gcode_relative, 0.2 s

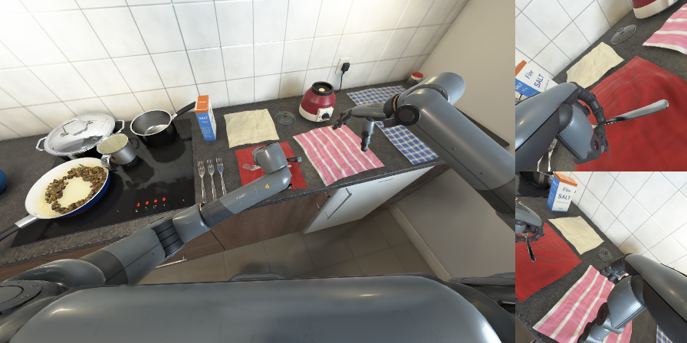R 535 -321 1119, -1 0 -100, 90 43 0, 96, tips 17 -13 122, 29 106 123, 6 107 125, -18 107 121. L 539 -45 951, 1 -1 -100, -98 -21 -1, 0, tips 16 -36 107, 25 -53 109, 6 -44 65, -13 -41 58. Base. Head -2 55. Camera 122 -2 1520, 57 -2 -82, -3 -100 0

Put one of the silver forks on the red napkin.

T2 G91 G1 X-0.8 Y-10.3 Z-2.4 A0.0 B0.0 C7.0 S0.4
